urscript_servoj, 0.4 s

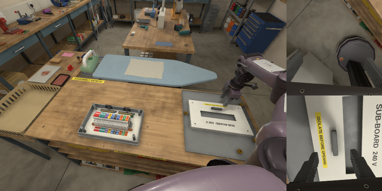R joints 76 69 -99 38 -71 14 2, 407 -677 989, 0 0 -100, -87 49 0, 56. L joints 4 127 -7 117 -69 32 132, 367 430 1221, 0 0 -100, 22 -98 0, 110. Torso joints 889. Base. Head -21 49. Camera 128 -29 1597, 62 -23 -75, -35 -94 0
servoj([1.3205, 1.2014, -1.7322, 0.6707, -1.2445, 0.2467, 0.0313]) # right
rq_move(125) # right
servoj([0.0708, 2.2224, -0.1286, 2.0436, -1.2045, 0.5523, 2.3011]) # left
rq_move(0) # left
set_torso([0.889])
set_base([0.000, 0.000, 0.0000])
set_head([-0.3594, 0.8505])

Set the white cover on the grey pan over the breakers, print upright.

servoj([1.1542, 1.0844, -1.7294, 0.5333, -1.1106, 0.3392, 0.0664]) # right
rq_move(178) # right
servoj([0.0698, 2.2223, -0.1284, 2.0430, -1.2042, 0.5522, 2.3009]) # left
set_base([0.000, 0.000, 0.0005])
